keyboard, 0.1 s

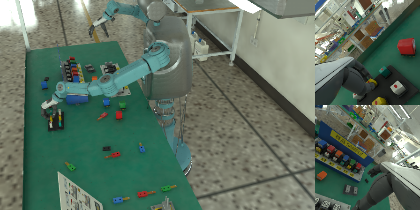R -372 917 2043, 0 100 0, -100 0 -5, 96, tips 15 -11 123, 21 104 124, 4 105 125. L -586 1162 1452, 0 100 0, 97 0 26, 8, tips 15 -35 124, 21 -58 125, 4 -58 125. Base. Camera 1993, 2 59 81, 100 -3 0

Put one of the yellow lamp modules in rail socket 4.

L> r11 x8
